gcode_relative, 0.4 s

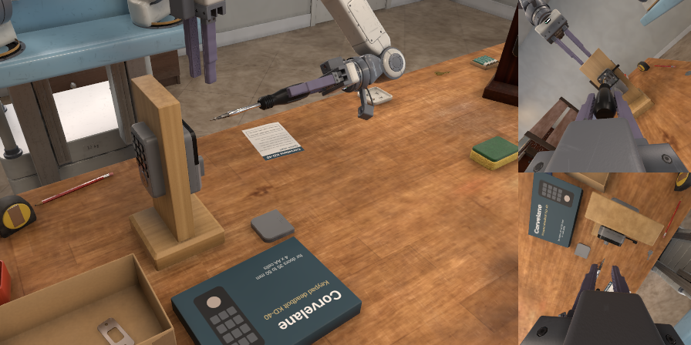R 706 95 319, 0 0 -100, -95 -31 0, 24. L 700 270 229, 0 -100 0, -77 0 -63, 33. Camera 1365 -194 649, -69 41 -60, 52 86 -1

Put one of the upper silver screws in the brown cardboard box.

T1 G91 G1 X-1.5 Y6.6 Z-43.7 A-0.3 B0.1 C-8.4 S24.2
T2 G91 G1 X0.0 Y0.1 Z0.0 A0.0 B0.0 C0.0 S22.8
